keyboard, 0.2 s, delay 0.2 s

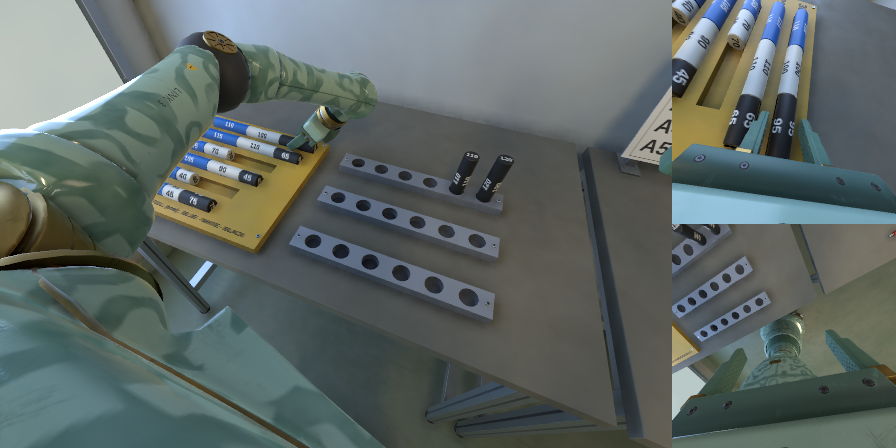R 272 116 112, 0 100 0, 79 0 -61, 110. L -98 435 611, -66 70 28, 39 0 92, 42. Base. Head 38 52. Camera 470, 0 79 62, 100 0 0

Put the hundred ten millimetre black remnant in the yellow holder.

L> d8 r20 s3 k2 l5 z14
